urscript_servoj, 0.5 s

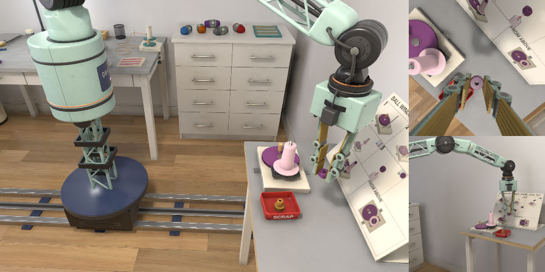R joints 33 74 41 0 64 -73, 941 -597 931, 2 -1 -100, 63 -77 2, 28. Torso joints 255. Camera 646 -1202 1457, -4 82 -58, 100 5 0
servoj([0.5816, 1.2846, 0.7130, 0.0042, 1.1251, -1.2716])
rq_move(214)
set_torso([0.255])

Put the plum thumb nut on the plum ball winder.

servoj([0.5558, 1.1425, 0.9838, 0.0031, 1.0141, -2.0188])
rq_move(255)
